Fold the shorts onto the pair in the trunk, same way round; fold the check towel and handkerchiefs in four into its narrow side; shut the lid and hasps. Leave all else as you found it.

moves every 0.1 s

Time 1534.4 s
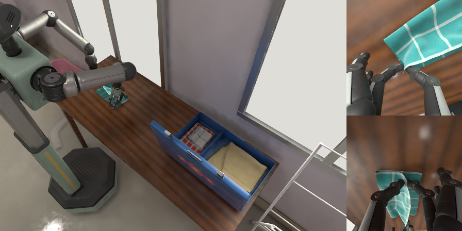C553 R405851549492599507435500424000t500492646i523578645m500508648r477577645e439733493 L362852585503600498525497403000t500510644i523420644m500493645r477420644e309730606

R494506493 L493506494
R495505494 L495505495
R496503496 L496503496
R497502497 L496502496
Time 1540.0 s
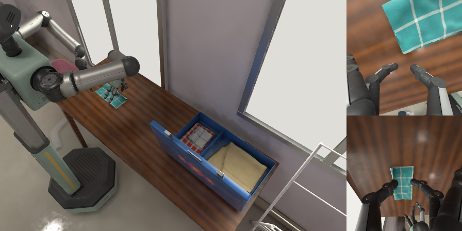C553 R410821541493600506435500424027t500477645i523602629m500521646r477601631e446713481 L348850575503600498537497407026t500522645i523397629m500479647r477398629e298732610

R515469502 L500489499500495500500
R515470502 L501489500500495500500
R514470503500501499500 L502490499499495500500
R514471503 L503491499499495501500
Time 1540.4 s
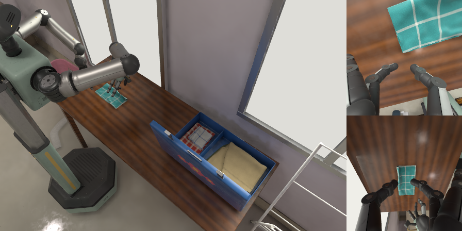C553 R418806542494600506435500424027t500477645i523602629m500521646r477601631e447705476 L349845575503600497545496411026t500522645i523397629m500479647r477398629e297730610

R514471503 L504490499500495501500
R514472503499500500500e498483497 L505490498500495500500
R515471502e497482497 L506490498500495500500
R515471502 L507490499500495500500
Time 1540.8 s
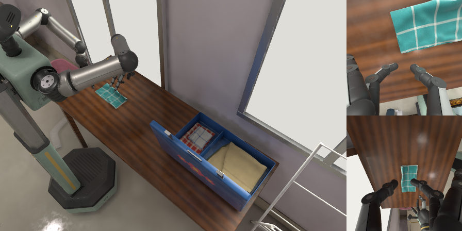C553 R425794544493600505435500424027t500477645i523602629m500521646r477601631e447698473 L352841574503600497552496415026t500522645i523397629m500479647r477398629e298728610

R515471503500501499500 L508490499500494500500
R515472503 L509490499500494500500
R515473503 L509491498500495500500
R514475503499500500500e494482502 L509491499500496500500
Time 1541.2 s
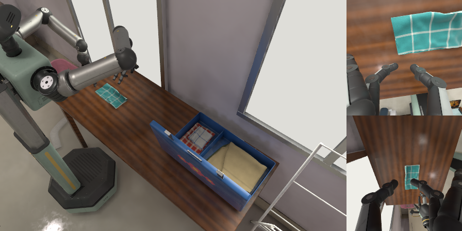C553 R432782545494600505434500425027t500477645i523602629m500521646r477601631e446692471 L356837574503600498559497419026t500522645i523397629m500479647r477398629e301727610

R511479503e492479504 L508492499500496500500
R509482502e494485503 L506493499500496500500
R507485501e496491503 L505494499500497500500
R505489501 L504496500
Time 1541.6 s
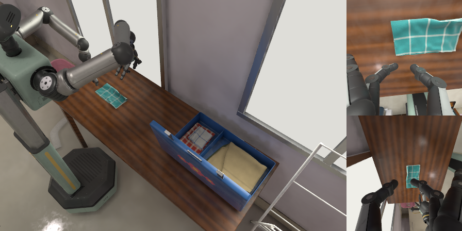C553 R436774546494600505434499425027t500477645i523602629m500521646r477601631e443685471 L359835574503600498563497422026t500522645i523397629m500479647r477398629e303726609

R504492500500501499500 L503497500500499500500
hold
R499498500500500500500
hold
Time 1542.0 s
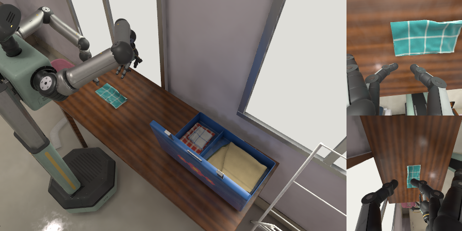C553 R437773547494600505434500425027t500477645i523602629m500521646r477601631e443684471 L360834574503600498564497423026t500522645i523397629m500479647r477398629e304725609

hold
Lt500501500
Lt500508503i500504503m500493502r500504503
Lt500525505i500512509m500476504r500513509
Lt500539504i500518513m500463503r500521514
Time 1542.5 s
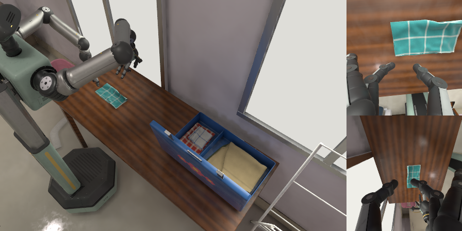C553 R437773547494600505434500425027t500477645i523602629m500521646r477601631e443684471 L360834574503600498564497423051t500534649i523404635m500466650r477405635e304725609

Lt500544499i500523514m500455498r500524514
Lt500532496i500519510
Lt500520495
Lt500512496
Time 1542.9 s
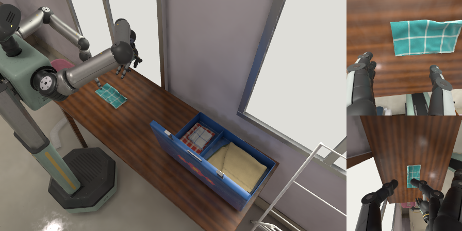C553 R437773547494600505434500425027t500477645i523602629m500521646r477601631e443684471 L360834574503600498564497423125t500571647i523425646m500428648r477425646e304725609

hold
Lt500502498i500502500m500500499r500502500
L501499499t500496499i500506500m500504499r500506500
L502500498500499500500t500492499i500509500m500508499r500509500
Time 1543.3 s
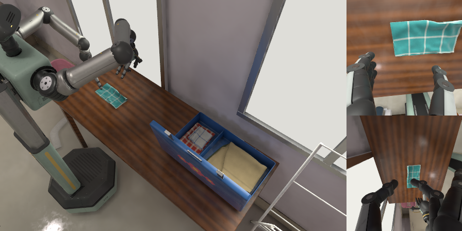C553 R437773547494600505434500425027t500477645i523602629m500521646r477601631e443684471 L361834574503600498564497423125t500572645i523430647m500430647r477430647e304725609

L504501498t500490500i500510500m500510500r500510500
L506501498500499500500t500490500i500510500m500510500r500510500
L508501497t500491500i500510500m500510500r500510500
L509501497500499500500t500493500i500511500m500511500r500511500
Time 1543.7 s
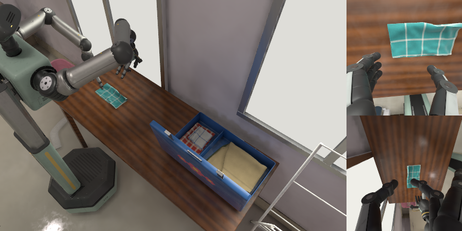C553 R437773547494600505434500425027t500477645i523602629m500521646r477601631e443684471 L364835573502600498565497424101t500561646i523442647m500442647r477442647e307726608

L511502496501498501500t500494500i500511500m500511500r500511500
L512503496501498501500t500494500i500511500m500511500r500511500
L512503496500498500500t500493499i500511500m500511500r500511500
L512503496500498500500t500492499i500511500m500511500r500511500
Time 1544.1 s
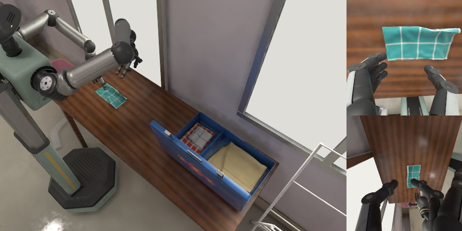C553 R437773546494600505434500425027t500477645i523602629m500521646r477601631e443684471 L369837572501600498567498426081t500554645i523455647m500455647r477455647e312728605

L511504497501498500500t500491499i500511500m500512500r500512500
L510504497501498500500t500491500i500512500m500512500r500512500
L509504497501497500500t500490500i500512500m500512500r500512500
L509504497t500490500i500511500m500506500r500506500
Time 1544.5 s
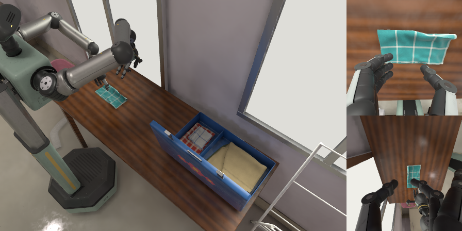C553 R437773547494600505434500425027t500477645i523602629m500521646r477601631e443684471 L374838571501600499570499428061t500546645i523467647m500467647r477467647e317730602

L508505498500498501500t500490500i500505500m500505500r500505500
L507505498500498501500t500490500i500504500m500504500r500504500
L506505498501498500500t500489500
L506505498t500499500m500502500
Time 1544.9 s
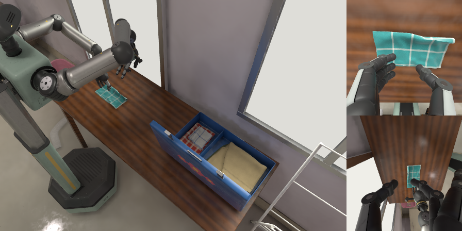C553 R437773547494600505434500425027t500477645i523602629m500521646r477601631e443684471 L378841570500600500572500430043t500534645i523474647m500473647r477473647e321732599

L506506498t500495499i500503499m500504499r500504499
L506506498500499500500t500498500i500500499m500501500r500501500
L505507498t500495500
L505507499501499500500t500495500i500499500m500499500r500499500
